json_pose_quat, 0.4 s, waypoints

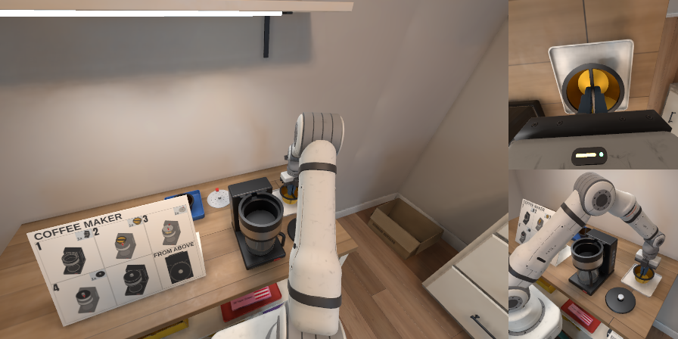R 599 -249 61, 0 0 -100, 4 -100 0, 5. Base. Camera 6 124 731, 75 -24 -62, -30 -95 0
{"arm": {"position": [0.599, -0.249, 0.061], "rotation": [0.002, -1.000, -0.020, -0.002], "gripper": 0.005}, "base": [0.000, 0.000, 0.000]}

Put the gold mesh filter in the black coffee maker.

{"arm": {"position": [0.581, -0.229, 0.215], "rotation": [0.003, -0.969, -0.249, -0.001], "gripper": 0.000}}
